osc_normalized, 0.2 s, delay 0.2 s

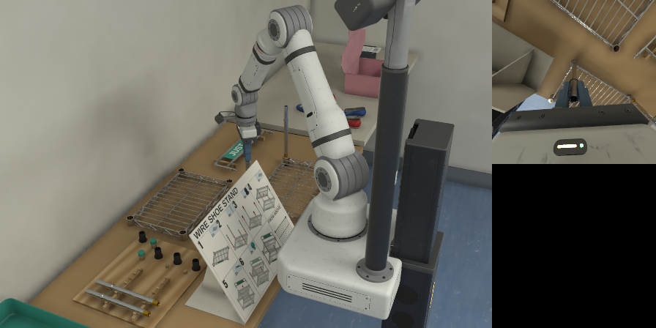R 458 -276 224, 0 0 -100, 59 -81 0, 16. Base. Camera -275 1255 1196, 37 -77 -51, -91 -42 -3

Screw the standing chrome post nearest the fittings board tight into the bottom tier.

[0.002, 0.003, 0.000, 0.007, 0.003, -0.203, 0.84, 0.000, 0.000, 0.000]
